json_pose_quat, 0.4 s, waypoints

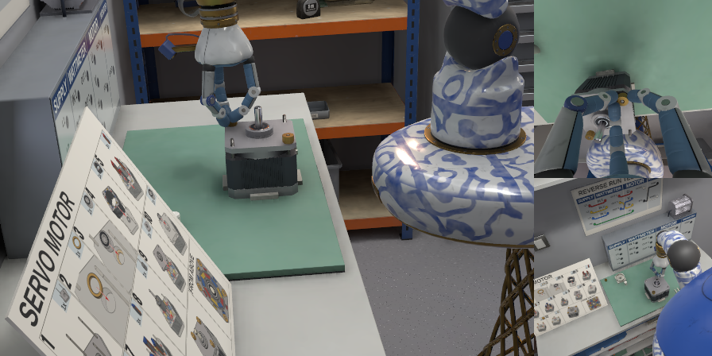R 449 -44 115, -4 6 -100, -66 -75 -2, 16, tips 0 -17 146, 15 8 146, -11 -8 140. Base. Camera 451 1180 583, -4 -90 -43, -100 7 -5
{"arm": {"position": [0.449, -0.044, 0.115], "rotation": [0.022, -0.936, 0.350, 0.032], "gripper": 0.016, "thumb": [0.000, -0.017, 0.146], "index": [0.015, 0.008, 0.146], "middle": [-0.011, -0.008, 0.140]}, "base": [0.000, 0.000, 0.000]}

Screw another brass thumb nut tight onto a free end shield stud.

{"arm": {"position": [0.449, -0.044, 0.114], "rotation": [0.023, -0.938, 0.345, 0.034], "gripper": 0.030, "thumb": [0.000, -0.023, 0.146], "index": [0.020, 0.011, 0.146], "middle": [-0.021, 0.011, 0.146]}}
